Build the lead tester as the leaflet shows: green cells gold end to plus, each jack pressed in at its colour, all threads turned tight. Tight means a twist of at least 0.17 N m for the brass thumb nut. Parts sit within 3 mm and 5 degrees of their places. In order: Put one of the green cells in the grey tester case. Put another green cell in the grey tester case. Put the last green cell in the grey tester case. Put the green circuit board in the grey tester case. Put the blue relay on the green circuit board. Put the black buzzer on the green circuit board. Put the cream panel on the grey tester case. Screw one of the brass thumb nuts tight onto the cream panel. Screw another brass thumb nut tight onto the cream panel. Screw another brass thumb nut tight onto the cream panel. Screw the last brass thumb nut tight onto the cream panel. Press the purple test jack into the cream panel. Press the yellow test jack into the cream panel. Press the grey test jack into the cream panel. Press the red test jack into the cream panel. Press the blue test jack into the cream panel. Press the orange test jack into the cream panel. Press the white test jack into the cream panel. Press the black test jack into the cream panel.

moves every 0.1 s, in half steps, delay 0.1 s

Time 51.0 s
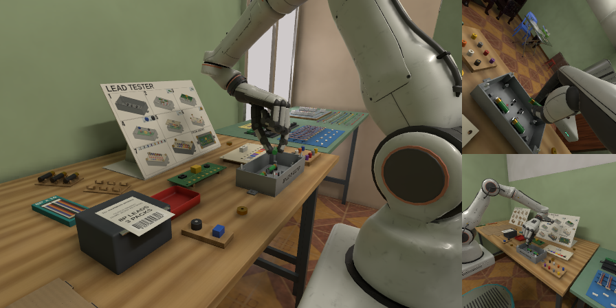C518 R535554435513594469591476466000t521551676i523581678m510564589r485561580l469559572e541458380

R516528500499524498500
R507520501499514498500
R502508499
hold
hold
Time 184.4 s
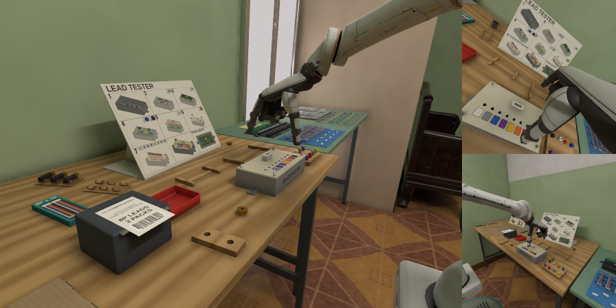C518 R533548452494600502418494557098t522485675i521648676m508562606r486557593l470556584e604463341

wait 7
R502500503500502500500t499510501i500489502
R505502509500506500500t499515501i500483502
R509502513500508500500t499516501i500483501
R510502515500508500500t500513500i500488500
R512504518500508500500t500513500i500488500
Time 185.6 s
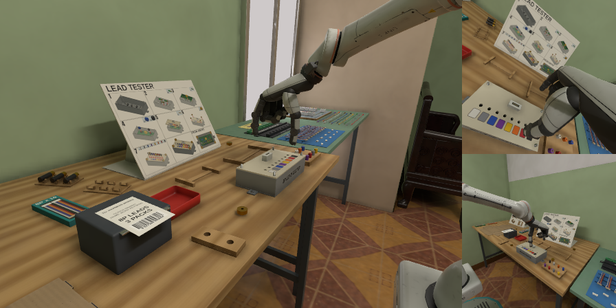C518 R534548455494600502421494561071t521503676i521628678m508562606r486557593l470556584e604463342

R513506520500510500500t500514500i500487500
R514506522502512499500t500513500i500488499
R516504525501514497500t500510497i500488490
R518506529501514497500t500509492i501488482
R519508531500514500500t501510484i502489481
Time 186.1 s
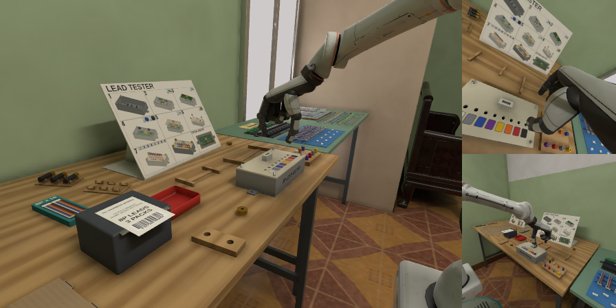C518 R538550462496600503429495570040t521522673i522606668m508562606r486557593l470556584e603464345

R520508532500516500500t501507486i502490489
R520506532502518499500i502490496
R520506532502516499500t502506493i501497499
R519506531502516499500t502511495i501496500
R520508532502516499500t500506498i500495498m500500499r500500499l500500499
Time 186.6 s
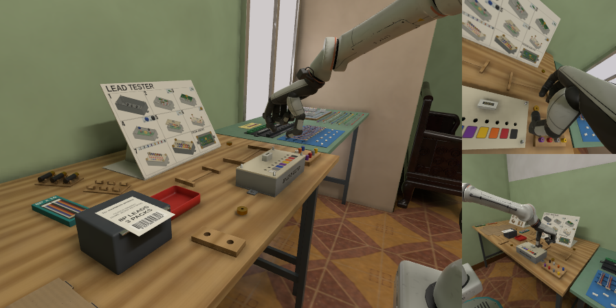C518 R544553471496600503440495580023t524534656i524595657m508562605r486557593l470556584e602464350

R520510532502516499500t500498499i500498500m501500500r500500501l500499500
R519514531502516499500t500498499
R518514529502516499500t501504499m500500501r500500501l500500501
R517518527499516498500t501510497i501493497m500500498r500500498l501501498
R515522524501516497500t501504500i500499500m499500500r499500500l501500500
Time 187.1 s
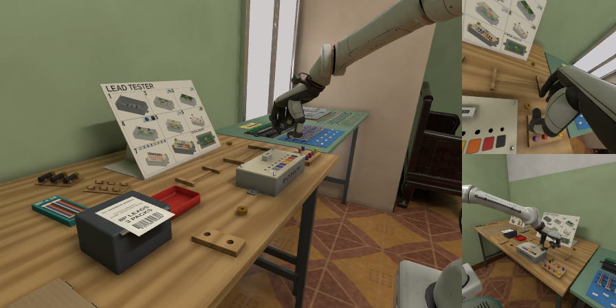C518 R549557480497600503453496588016t524540654i525592656m509562605r486557594l470555584e600466355

R513524520502516499500t500504499i500496499m500500499r500500499l501500499
R510526515502514499500t500498501i499504502m500500502r500500501l500500501
R509526511502512499500m500500501
R507526508502512499500
R505522504500512500500
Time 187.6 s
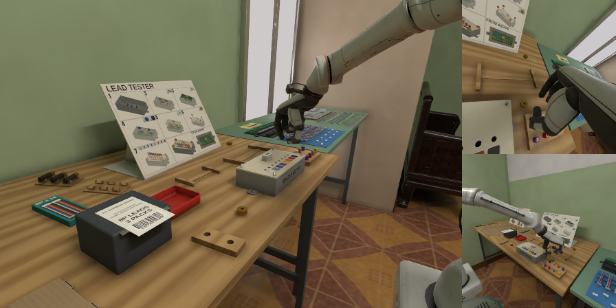C518 R551565484499600504465496594015t524540654i524593657m509562605r486557594l470556584e599467359

R502520503500510500500
R501518502502508499500
R500518500502506499500
R502514499500506500500
R502512499499506498500
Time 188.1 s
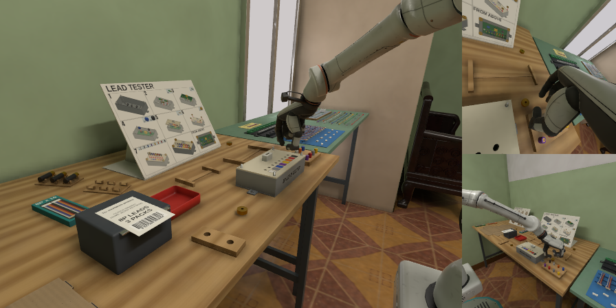C518 R552570485499600504473496596016t524540654i524593657m509562605r486557594l470556584e598468361

R502508499
R500506500500504500500
R502502499
hold
hold
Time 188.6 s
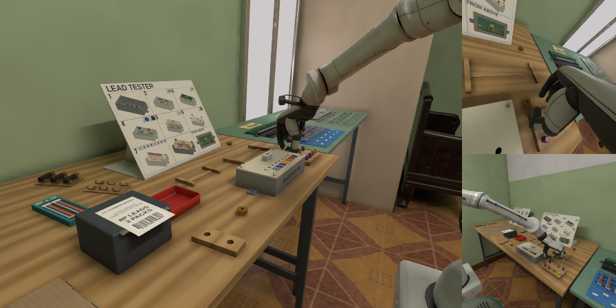C518 R552572485499600503476497597016t524540654i524593657m509562605r486557594l470556584e597468361

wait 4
R499498498
R494500497
R491502496
R489504497
R489502497
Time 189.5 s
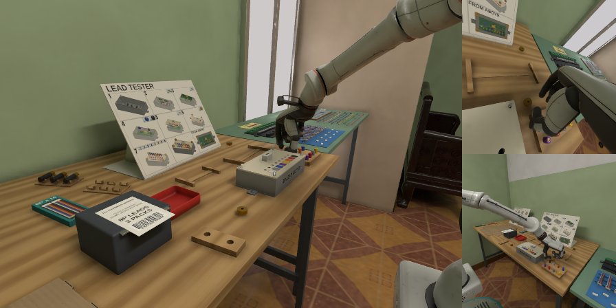C518 R550572484499600503476497597016t524540655i524593657m509562605r486557594l470556584e597468362

R489502497502502499500
R491502496
R490504494
R493504495
R495508498
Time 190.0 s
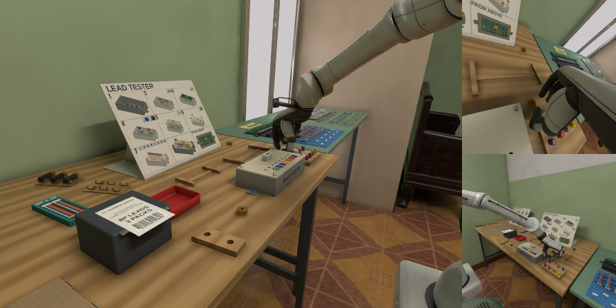C518 R547574484500600504477496597016t524540655i524593657m509562605r486557594l470556584e596468362

R496508497
R496510497
R496508497
R496510497500502500500
R496508497
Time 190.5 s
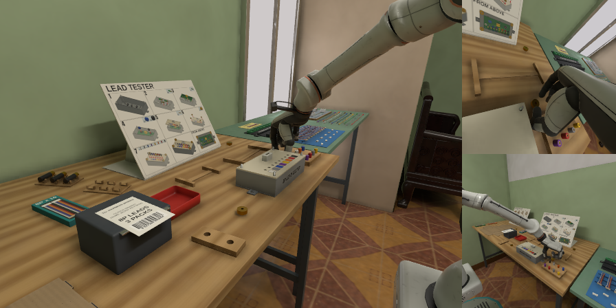C518 R546576484500600504477496597016t524540655i524593657m509562605r486557594l470556584e595469363

R496508497
R499508498
R501510497
R501510497
R502508499
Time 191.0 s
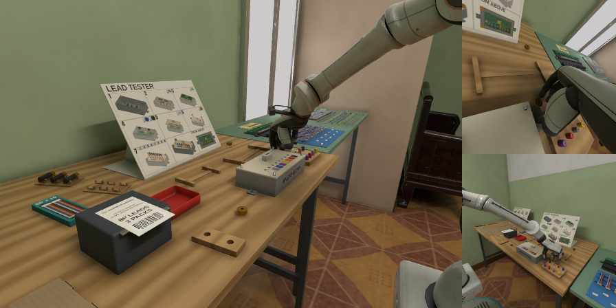C518 R546580483500600504477496597016t524540655i524593657m509562605r486557594l470556584e594469364

hold
hold
Rt500503500i500498499
Rt500506500i501495500
hold
Ri501495500
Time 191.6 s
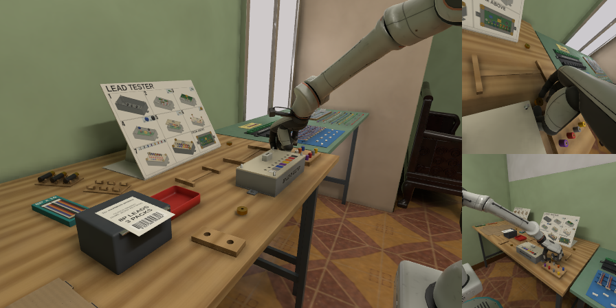C518 R546580483500600504477496597009t524545654i525590657m509562605r486557594l470556584e594469364

Rt500497500i500498500
Rt500498499i500498499m500500499r500500499
Rt500501499i500496498m500500496r500500496l501501497
Rt501506498i501493497m500500495l501501496
Rm500500495r500500496
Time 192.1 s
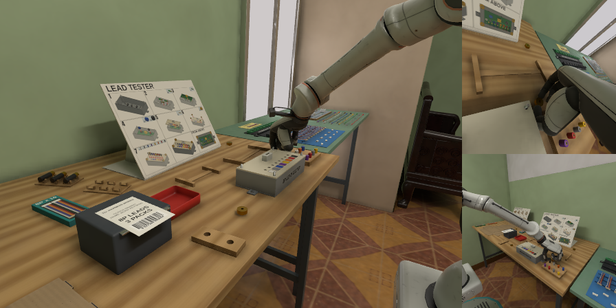C518 R546580483500600504477496597009t524544654i525586656m509562602r486557591l470556582e594469364

Rt501506499m500500495r500500496l501501496
Rm500500496r500500496
Rm500500496r500501496l500501497
Rm500500496r500501496l500501497
R499498498t500505498m500500496r500501496l500501497
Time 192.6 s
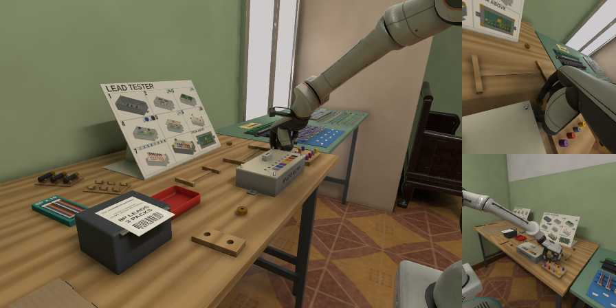C518 R546580483500600504477496597008t525544654i525586656m509562595r486558585l470558577e594469364

R499488498m500500496r499501496l500501497
R501472497500498500500i500496499m500501497r499501497l500501497
R500450496500492500500m500501497r499501497
R500434491500484500500m500502498r500502498
R495426475500480500500t501504498l500500499
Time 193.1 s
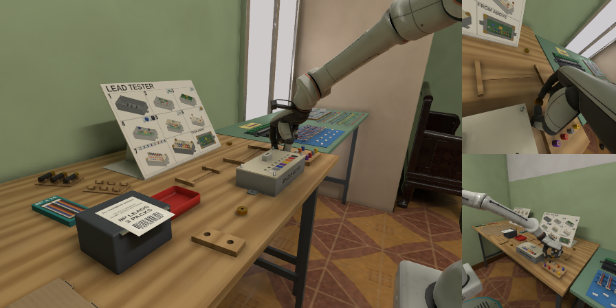C518 R545571483500600504471496596008t524545654i525587656m509563589r486559580l469559573e596468360

R489426460498480501500r500502499
R486442450498482501500t501504499
R485466449498484501500
R489490460498488501500
R495510478498494501500
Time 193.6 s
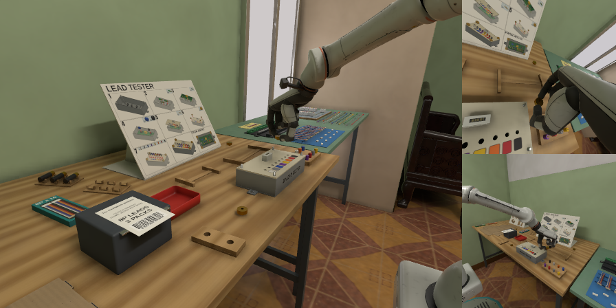C518 R542558471499600504457496590009t525545654i525586656m509564589r486561579l469559572e601464349

R500514491
R501506497498498501500
R502498499
R502498499500500500500
hold
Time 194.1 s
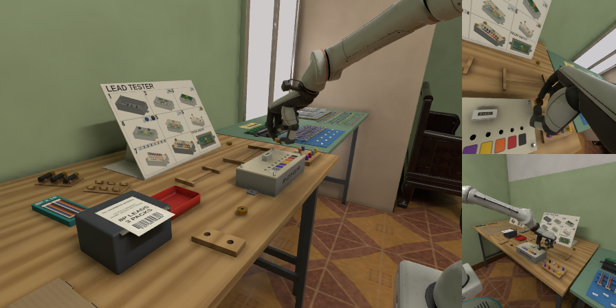C518 R542560470498600503455496589009t525545654i525586656m509564589r486561579l469559572e601464349

hold
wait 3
R488502491
R476506486501500497500
R479508487
R486510492
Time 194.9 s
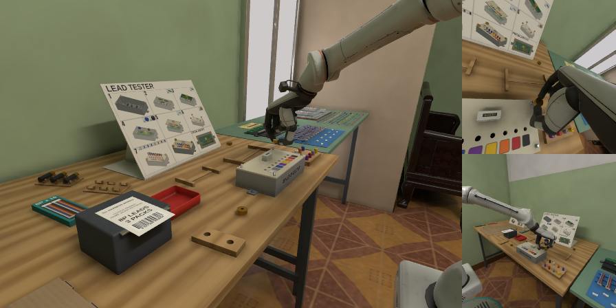C518 R539561468500600504455497589009t525545654i525586656m509564589r486561579l469559572e600465349

R495508496500500500500
R499506498
R500504500
R500504500
R500502500
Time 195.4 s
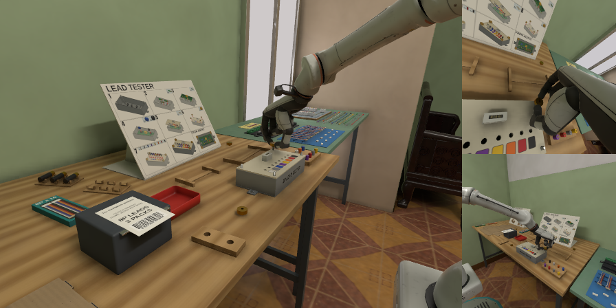C518 R538563468500600504455497589009t525545654i525586656m509564589r486561579l469559572e599465350

R500502500
R502504499
R502504499
R502504499
R501504497
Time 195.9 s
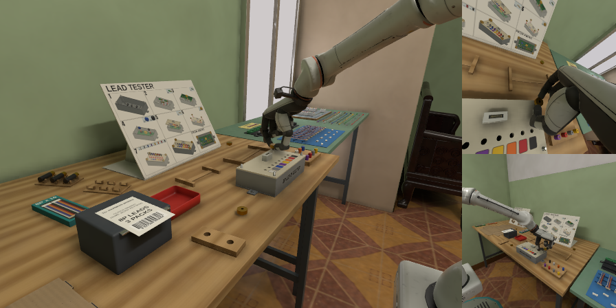C518 R538565468500600504455497589009t525545654i525586656m509564589r486561579l469559572e599465350

hold
R499500498
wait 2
R502502499t500503499i501497499
R499502498t500501500i500499500
R488500491498500501500t500499500i500501500
R483500482499500503500t500499500
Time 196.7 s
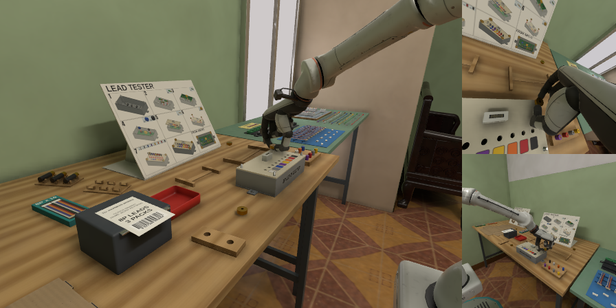C518 R537565467500600503455497589010t524545654i525587657m509564589r486561579l469559572e599465351

R515500478t501498500i500502500
R555498483t500497500
R557500500t500498500i500498499
R537502514i501490496
R494498526i501491496
